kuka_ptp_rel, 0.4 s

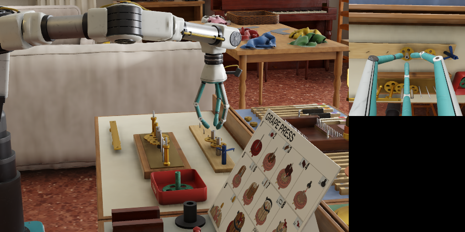R joints 105 35 -112 59 -76 78 -32, 704 -244 93, 0 0 -100, -60 -80 0, 25, tips 0 -19 199, 17 9 200, -17 9 200. Torso joints 256. Camera 84 -1964 616, 26 93 -26, 96 -28 -2

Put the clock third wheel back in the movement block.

PTP_REL {A1 -1.54, A2 -0.22, A3 -0.03, A4 -0.42, A5 -0.44, A6 -1.38, A7 -0.07}
GRIP(25.1)
